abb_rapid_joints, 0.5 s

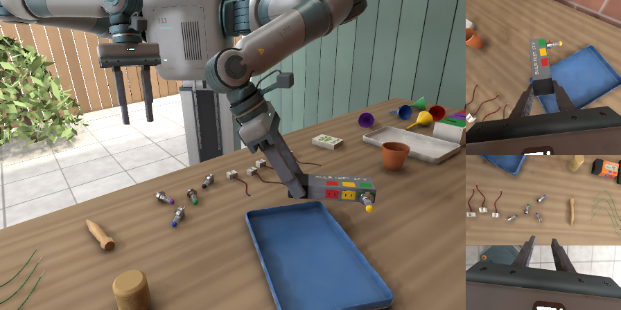R joints 101 10 -94 99 -91 82 46, 589 72 194, 20 7 -98, 68 -73 9, 44. L joints 99 43 -117 88 77 -92 -42, 659 449 88, -2 50 -87, 100 5 0, 48. Torso joints 689. Camera 1232 487 416, -87 -26 -41, -26 96 -6
T_ROB_R: MoveAbsJ [101.3,10.1,-94.1,99.3,-91.2,81.9,46.4], vmax, fine, tool0;
T_ROB_R: g_MoveTo 43.6;
T_ROB_L: MoveAbsJ [99.5,42.8,-116.5,88.1,77.2,-92.2,-41.7], vmax, fine, tool0;
T_ROB_L: g_MoveTo 47.5;
Set_torso [689.3];

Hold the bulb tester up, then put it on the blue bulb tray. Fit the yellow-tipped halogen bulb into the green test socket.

T_ROB_L: MoveAbsJ [100.8,47.7,-117.9,96.7,67.4,-83.0,-60.0], vmax, fine, tool0;
T_ROB_L: g_MoveTo 37.5;
